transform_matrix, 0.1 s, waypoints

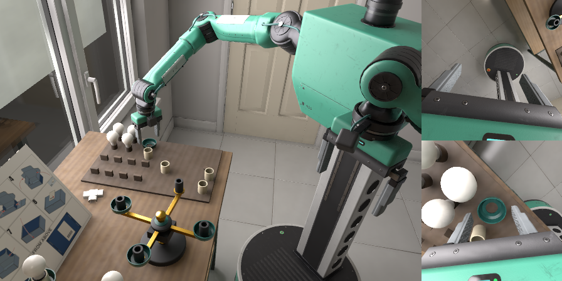R 463 -549 56, 0 -1 -100, -99 -16 0, 72. L 411 252 443, 0 0 -100, 0 -100 0, 110. Base. Camera 850 454 840, -45 -66 -60, -84 54 4
right matrix: 0.160 -0.987 0.004 0.463 -0.987 -0.160 -0.011 -0.549 0.011 -0.002 -1.000 0.056; gripper: 0.072
left matrix: 1.000 0.001 -0.002 0.411 0.001 -1.000 0.002 0.252 -0.002 -0.002 -1.000 0.443; gripper: 0.110
base: 0.000 0.000 0.000

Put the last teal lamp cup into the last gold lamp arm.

right matrix: 0.155 -0.988 0.002 0.464 -0.988 -0.155 -0.008 -0.546 0.008 -0.001 -1.000 0.038
left matrix: 1.000 0.001 -0.001 0.411 0.001 -1.000 0.001 0.252 -0.001 -0.001 -1.000 0.443
